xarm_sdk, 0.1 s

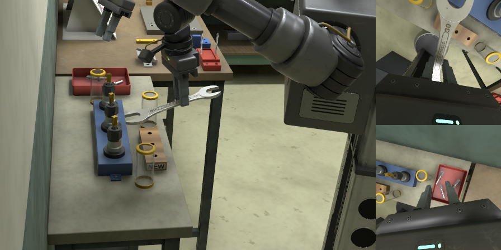R 650 -220 180, 30 30 -90, 71 -71 0, 34. L 370 100 168, -14 -3 -99, 51 -86 -4, 21. Base. Camera 210 1352 786, 10 -87 -48, -99 -15 7
right.set_servo_cartesian([649.7, -219.6, 180.3, 179.8, -25.3, 45.2])
right.set_gripper_position(261)
left.set_servo_cartesian([370.2, 100.1, 167.9, -177.4, 7.6, 31.0])
left.set_gripper_position(165)
base.move(0.0, 0.0, 0.0)

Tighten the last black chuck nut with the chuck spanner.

right.set_servo_cartesian([651.1, -220.4, 179.1, 179.9, -25.3, 45.1])
left.set_servo_cartesian([371.3, 99.6, 139.8, -177.5, 7.7, 30.9])
left.set_gripper_position(0)
base.move(0.1, 0.0, 0.0)
